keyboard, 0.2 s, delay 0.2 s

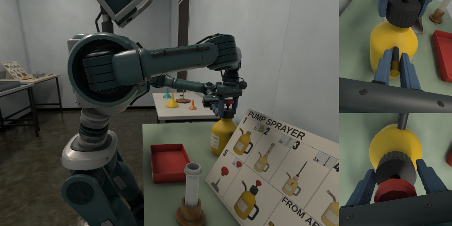R 260 250 857, 0 100 -1, -86 0 -52, 67. L 247 284 950, 11 42 -90, -99 1 -12, 16. Base. Camera 448, 0 29 96, 100 -1 0

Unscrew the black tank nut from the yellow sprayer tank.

R> e25 L> x8
